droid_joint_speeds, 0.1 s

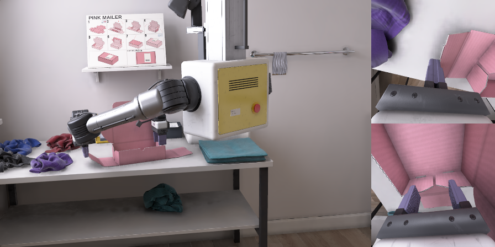R joints 83 22 -101 95 82 -78 2, 514 -53 76, 0 0 -100, 95 -32 0, 62. L joints 65 36 -68 69 72 -88 11, 633 288 56, -1 -5 -100, -32 -95 5, 0. Torso joints 316. Base. Camera -1128 1145 591, 75 -63 -21, -64 -76 -3

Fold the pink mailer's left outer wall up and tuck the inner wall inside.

[0.00, 0.00, 0.00, 0.00, 0.00, 0.00, 0.00, 0.34, 0.10, 0.00, 0.07, 0.30, 0.07, -0.25, 0.26, 0.85, 0.000, 0.000, 0.000, 0.00]
